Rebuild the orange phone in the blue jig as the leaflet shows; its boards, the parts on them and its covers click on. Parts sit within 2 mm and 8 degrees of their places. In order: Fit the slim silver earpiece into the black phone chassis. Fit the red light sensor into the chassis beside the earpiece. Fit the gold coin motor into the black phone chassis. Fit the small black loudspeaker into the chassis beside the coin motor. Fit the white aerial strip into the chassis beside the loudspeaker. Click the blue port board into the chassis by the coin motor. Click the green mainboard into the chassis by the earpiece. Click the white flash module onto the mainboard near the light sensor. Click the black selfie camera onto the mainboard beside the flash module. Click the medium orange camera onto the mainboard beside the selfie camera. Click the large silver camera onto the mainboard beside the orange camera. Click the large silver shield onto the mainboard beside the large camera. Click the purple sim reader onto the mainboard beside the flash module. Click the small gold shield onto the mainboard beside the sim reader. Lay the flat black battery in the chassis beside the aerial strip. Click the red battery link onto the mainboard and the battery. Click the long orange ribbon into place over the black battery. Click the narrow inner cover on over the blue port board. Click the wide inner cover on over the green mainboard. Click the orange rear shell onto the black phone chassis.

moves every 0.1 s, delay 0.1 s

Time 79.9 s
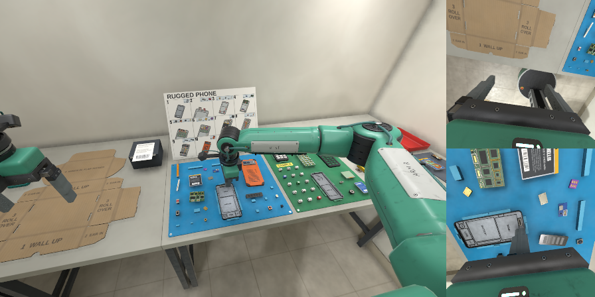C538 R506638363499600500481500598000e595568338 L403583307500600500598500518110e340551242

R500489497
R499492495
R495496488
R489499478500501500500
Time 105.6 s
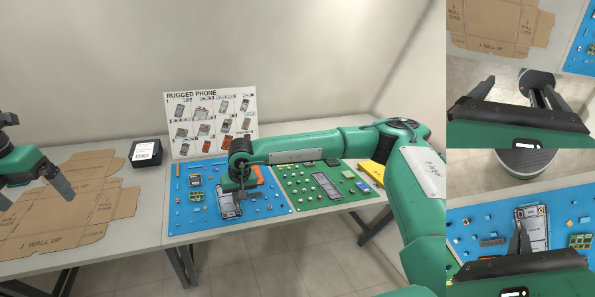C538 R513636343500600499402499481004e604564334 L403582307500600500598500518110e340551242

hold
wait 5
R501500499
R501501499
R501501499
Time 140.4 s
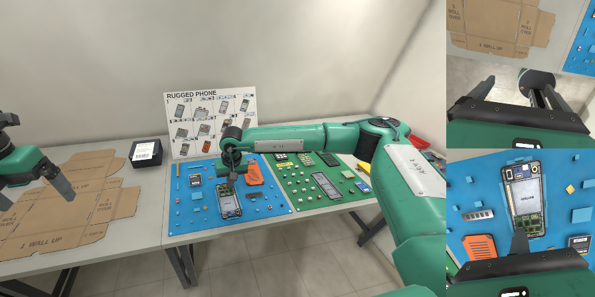C538 R509637361500600499402500480000e597565338 L403582307500600500598500518110e340551243

hold
hold
R501509499
R501505499
R501498499e501495500
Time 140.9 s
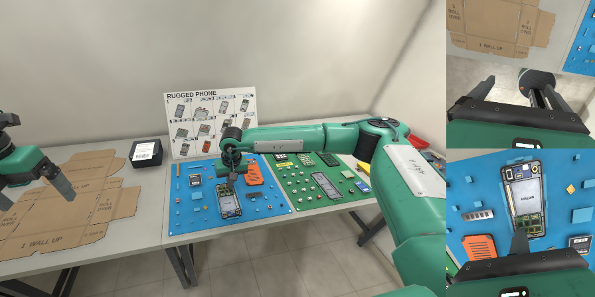C538 R509637361500600499402500480000e597565338 L403582307500600500598500518110e340551243

R501491499500500500520
R501485499
R502483498
R506489496
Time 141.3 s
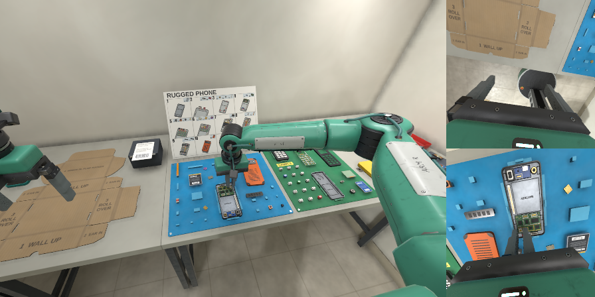C538 R509634360500600499402500480020e597562337 L403582307500600500598500518110e341551242

R512496494
R523499489
R533499484
R542499480
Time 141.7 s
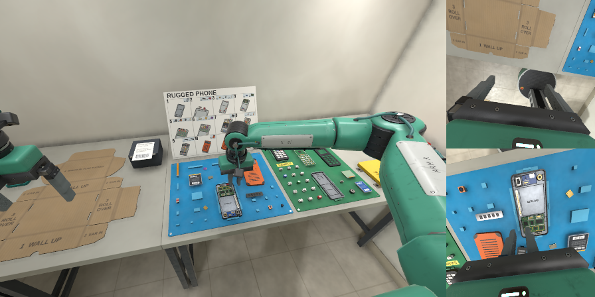C538 R516631357500600499402500480020e607561333 L403582307500600500598500518110e341551242

R546499477
R547500477
R548500477
R545501478e538499467
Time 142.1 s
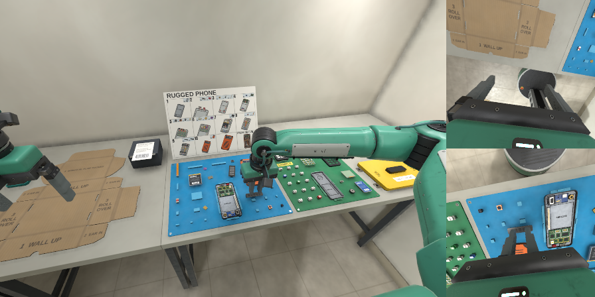C538 R535631347500600499402500480020e626561320 L403582307500600500598500518110e340551242

R541502480500501500500e535498467
R532504484
R523506488
R512506494
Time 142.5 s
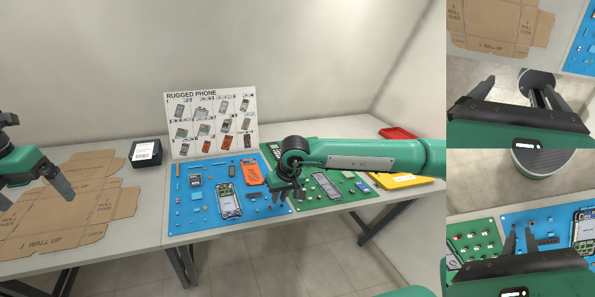C538 R550632340499600500402499481020e636561309 L403582307500600500598500518110e340551243

R504504498
hold
R500500499
hold
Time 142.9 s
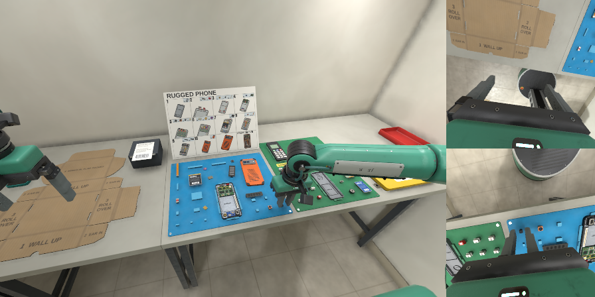C538 R553634338500600499402500481020e639562306 L403582307500600500598500518110e340551242

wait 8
R499501499500500500493
R499502499500499500500
R500503499
R501504499
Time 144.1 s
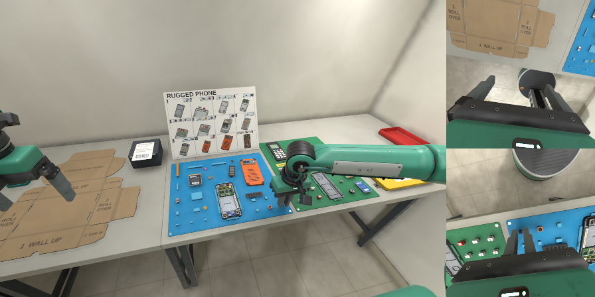C538 R553635338500600499402500480013e638562307 L403582307500600500598500518110e340551243

R501504499
R500503499
hold
hold
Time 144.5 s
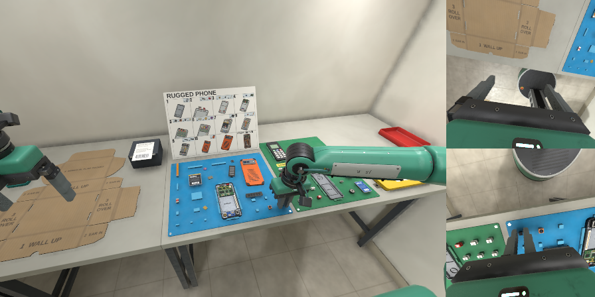C538 R553637338500600499402500480013e638563307 L403582307500600500598500518110e340551243

R501499499500500500494
hold
hold
hold
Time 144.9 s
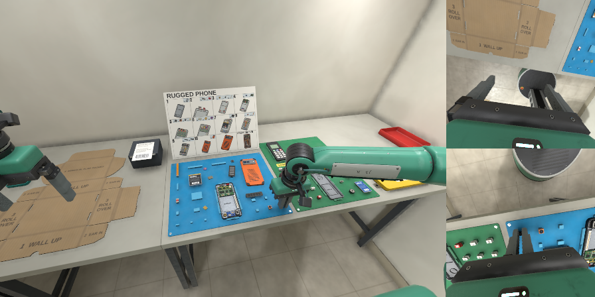C538 R553637338500600499402500480007e638563307 L403582307500600500598500518110e340551243

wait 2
R500498500
R499496500500501500500
R494493501500505500500
R488492504500511500500
R479494508500520500500
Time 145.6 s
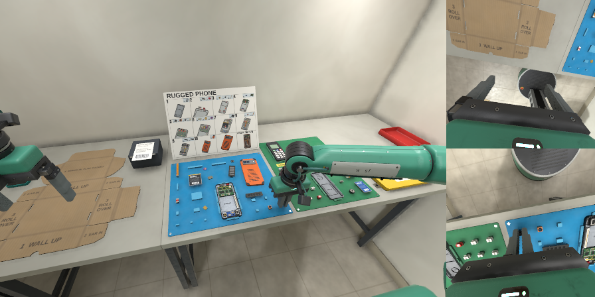C538 R552635339500600499401500484007e637562308 L403582307500600500598500518110e340551243

R470496512500528500500
R464498515500533500500e468499531
R461499516500536500500e464500531
R459499516500538500500e464503529
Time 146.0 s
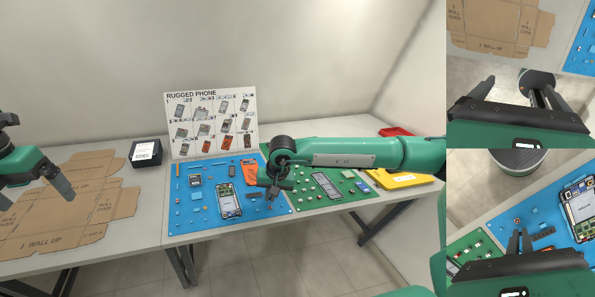C538 R538634345500600499404500529007e623562322 L403582307500600500598500518110e340551242

R460499516500539501500e463503526
R460499517501539501500
R460499517501538500500
R462499515500536500500
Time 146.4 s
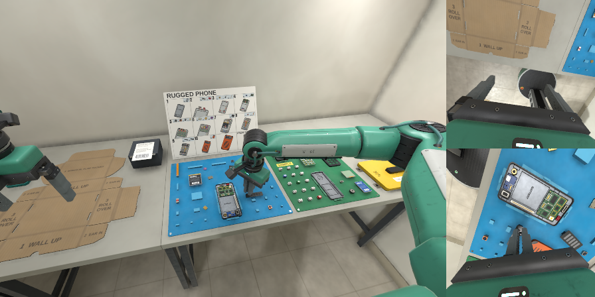C538 R522634352499600499431500572007e611563330 L403582307500600500598500518110e340551242

R465500514501533500500
R473502511501526501500
R483505507500518501500
R492505503500510500500
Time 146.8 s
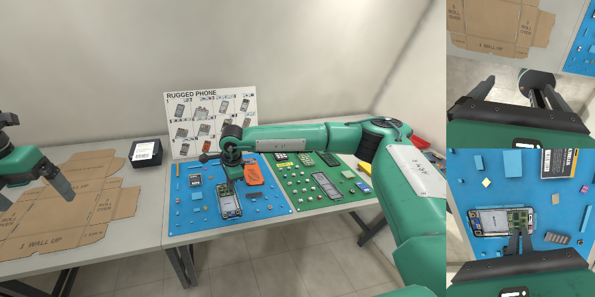C538 R507634359500600499472500596007e597565337 L403582307500600500598500518110e341551242

R497503500
hold
R501500500501500501500
hold
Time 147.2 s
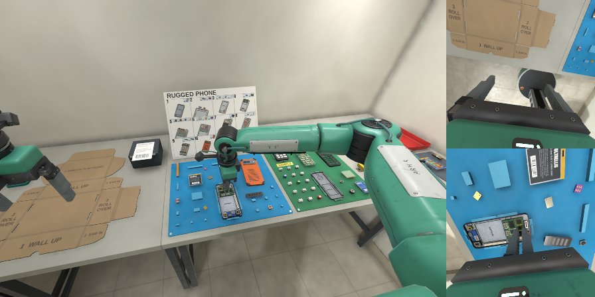C538 R505636359500600499481501598007e594566338 L403582307500600500598500518110e340551242

hold
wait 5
R502499499
hold
hold
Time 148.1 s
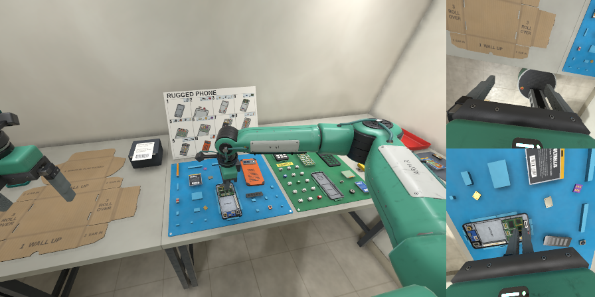C538 R505636360499600500481500598007e595566338 L403582307500600500598500518110e340551242

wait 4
R501500499
R501501499
R501502499
hold
hold
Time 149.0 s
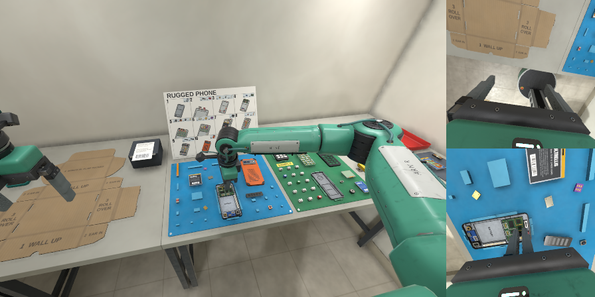C538 R505637360499600500481500598007e595567338 L403582307500600500598500518110e340551242

R501500499500500500504
hold
hold
R501498499
